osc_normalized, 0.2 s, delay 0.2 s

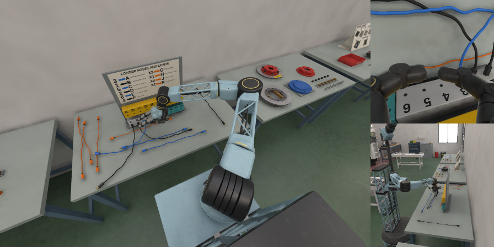R 690 97 104, 14 27 -95, 9 95 29, 15, tips 0 -20 157, 30 124 157, 0 18 160, -30 125 157. Base. Camera 9 171 914, 57 -25 -78, -41 -91 0

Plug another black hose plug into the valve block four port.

[-0.054, -0.253, -0.005, -0.060, 0.065, -0.361, 0.79, 0.000, 0.000, 0.000, 0.000, 0.000, 0.000, 0.000, 0.000, 0.000, 0.000, 0.000, 0.000, 0.000, 0.000, 0.000]
